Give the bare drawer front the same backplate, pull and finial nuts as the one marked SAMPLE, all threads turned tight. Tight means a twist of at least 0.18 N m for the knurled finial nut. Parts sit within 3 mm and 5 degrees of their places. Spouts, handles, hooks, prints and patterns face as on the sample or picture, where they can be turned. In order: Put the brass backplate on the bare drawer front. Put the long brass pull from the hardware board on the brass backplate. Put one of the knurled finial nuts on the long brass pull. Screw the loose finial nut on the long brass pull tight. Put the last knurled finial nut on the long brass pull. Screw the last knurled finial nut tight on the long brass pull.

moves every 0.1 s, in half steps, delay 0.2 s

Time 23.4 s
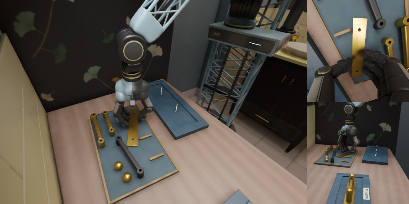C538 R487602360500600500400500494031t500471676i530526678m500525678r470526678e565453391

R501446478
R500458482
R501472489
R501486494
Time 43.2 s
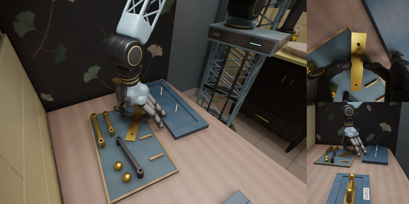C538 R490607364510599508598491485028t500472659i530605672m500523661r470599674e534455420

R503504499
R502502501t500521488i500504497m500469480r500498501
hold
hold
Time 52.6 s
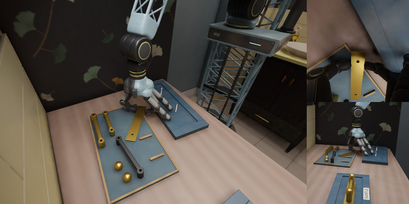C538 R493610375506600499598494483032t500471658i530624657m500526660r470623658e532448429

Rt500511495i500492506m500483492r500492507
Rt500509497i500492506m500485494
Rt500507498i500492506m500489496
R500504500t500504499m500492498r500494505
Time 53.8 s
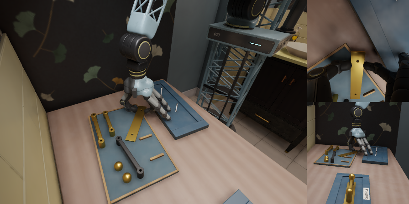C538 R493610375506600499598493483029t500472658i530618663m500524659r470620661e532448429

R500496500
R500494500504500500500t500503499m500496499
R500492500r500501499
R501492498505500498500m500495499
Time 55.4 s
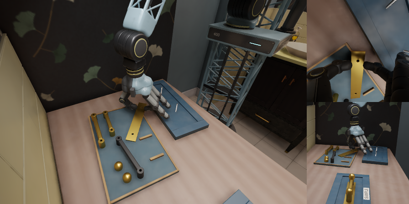C538 R493606375510599507598491482028t500473658i530616665m500524661r470613666e534448426

R502498508i500498502m500484492
R506498519t500510496i500495503m500483492r500501499
R507498529500502500500t500510495i500494504m500482491
R508498532
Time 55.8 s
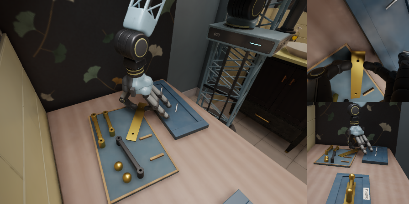C538 R494606376510599507598491482028t500473658i530615665m500524661r470612668e534448427

R507498533t500511495i500496503m500481490r500503498
R507498533
R509498534500502500500t500512495i500496502m500479489
R508498532
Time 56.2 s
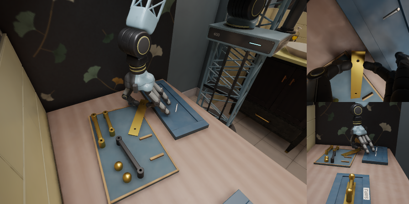C538 R495606383510599507598491481027t500473658i530609669m500524661r470613667e534445430

R509498534498502499500t500513494i500498501m500478488r500499500
R507498533i500498501m500477487
R506500531500502500500
R506504519t500514493i500498501m500475486r500494504
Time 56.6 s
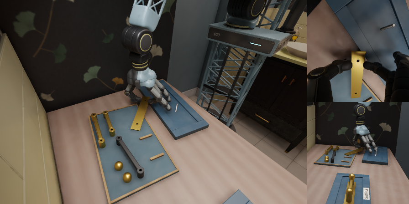C538 R497606390511599506598491480027t500474658i530605671m500524661r470612667e534442434

R505506512i500498501m500475485r500492505
hold
Rt500515492i500498501m500473484r500495503
Rt500516492i500497502r500495502
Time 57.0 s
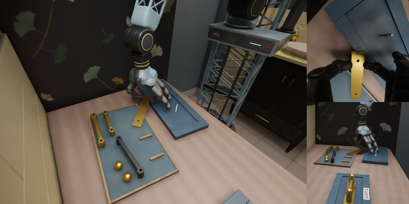C538 R498607392510599506597491479027t500474658i530603672m500524661r470606671e534442435

Rm500472483r500496502
Ri500497501m500471482r500496502
R500500500
R500502500t500517491i500498501m500470481r500497501
hold
Rt500518490i500498501m500469480r500498501
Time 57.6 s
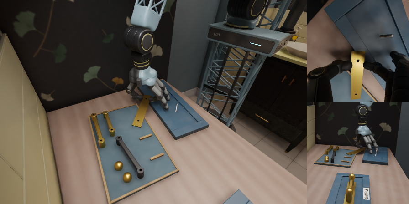C538 R498607392510599506597491479027t500474658i530599674m500524661r470599674e534442435

hold
Rt500519490i500498501m500468479r500498501
Rt500518491i500498501m500469480
R500502500t500509496i500499500m500484492r500499500
Rt500499500i500501500m500499500r500501500
R500500500m500501500
R500500500499500502500t500499500
Rt500499500m500502500
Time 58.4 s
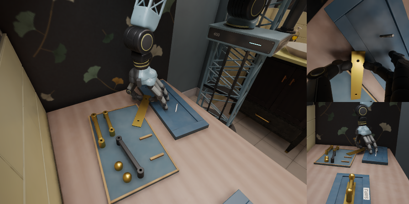C538 R498607392511599506597491479028t500473658i530597675m500524661r470598675e534442435

Rt500498499m500502500
Rt500495500i500503498m500506500r500503498
R500498500500498500500t500494500i500515491m500506499r500507496
R499498493i500517490r500519488e505500491
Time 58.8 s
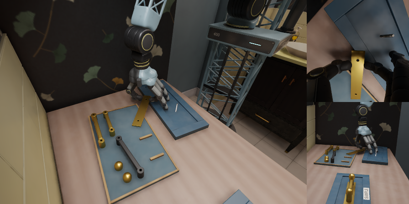C538 R498607392510599506597491479033t500471658i530598675m500527661r470599675e534442435

R498500483497500501500i500516490
R497502471496502503500t500499500i500513490r500515490
R495502468496502503500i500510492r500510492
R495500468495500502500r500506495
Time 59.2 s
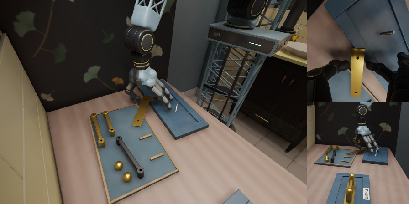C538 R497607389509599504598492480042t500466658i530617663m500532660r470618663e534442434

R495498468495500502500r500502498
R494498469495500502500i500502499r500505496
R495498468495500502500
R497502471496500503500r500503497
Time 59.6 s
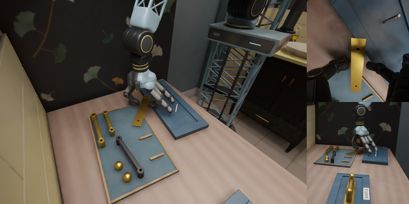C538 R496607383508600501598492480042t500466658i530625657m500532660r470622660e534443432

R496506478496500503500
R498510487i500501499
R498514495
R500514500
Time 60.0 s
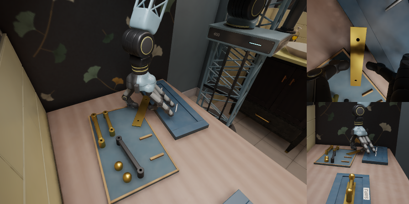C538 R495608378507600499598493480042t500466658i530623658m500532660r470624657e534445430

R502514501
R500510500i500502498
hold
hold
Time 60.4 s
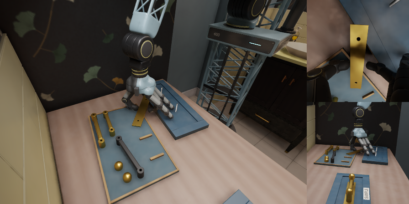C538 R495610378507600499598493480042t500467657i530623658m500532660r470624657e533447430

Rt500500501i500502498m500499500
Rt500504501m500496500
Rt500505501m500495500
Rm500495500
Rt500504500m500495500
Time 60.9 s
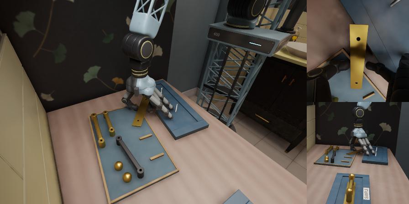C538 R495610378506600499598494480037t500469658i530622659m500529660r470625657e533447430

Rt500499500m500499499
Rt500507497i500500499m500487494r500496504
Rt500514493i500497503m500476487r500493506
Rt500519491i500493505m500471483r500493506
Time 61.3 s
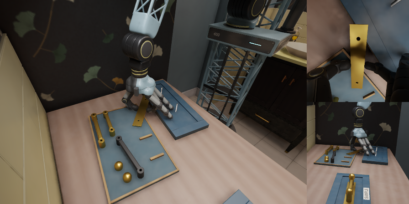C538 R495610378506600499598494480033t500470658i530621660m500526660r470624657e533447430

Ri500493505m500473485r500493506
Rt500520491i500492506m500472485r500492506
Ri500492505
Ri500492505r500492506
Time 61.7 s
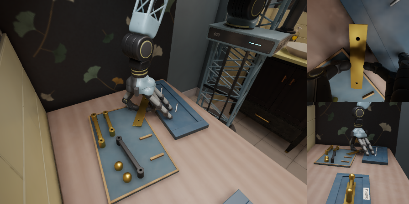C538 R495610377507600498598492480029t500471657i530615665m500523659r470621660e532447430

R501504503i500492505r500492506
Ri500492505
R501502503
Rt500521489i500492505m500473486r500492506
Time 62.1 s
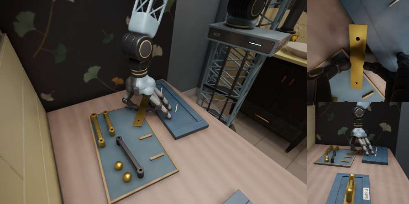C538 R495610377508600498598492480029t500470658i530612667m500523658r470618662e532447431

R499500502
R501504503i500492505m500475487r500492505
R501502503
R501498503i500492505m500478490r500492505
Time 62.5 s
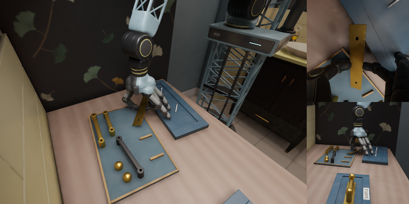C538 R495609377508600498598492480026t500471659i530607670m500520656r470614665e533446431

R499494502498500504500t500521487m500479492r500492505
R499488502t500522486i500494503m500481493r500492505
R498482504495500504500i500496502r500492505
R500480500t500522485i500497502r500492505
